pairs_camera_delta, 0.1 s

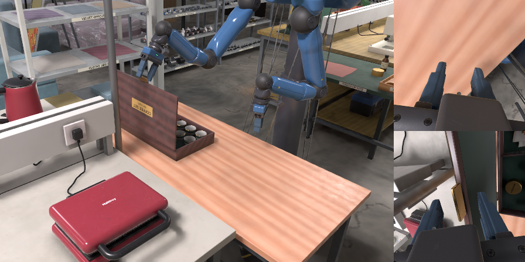R -234 -245 1660, -39 92 10, 59 17 79, 53. L 282 -18 1709, -3 88 48, 35 -44 83, 39. Base. Camera 927, 3 -88 -48

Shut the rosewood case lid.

R: position x=-5 y=+11 z=+2 rotation rx=-0.1 ry=-0.2 rz=+0.1 | L: position x=+0 y=+0 z=+0 | base forward=+0 left=+0 turn_left=+0.0
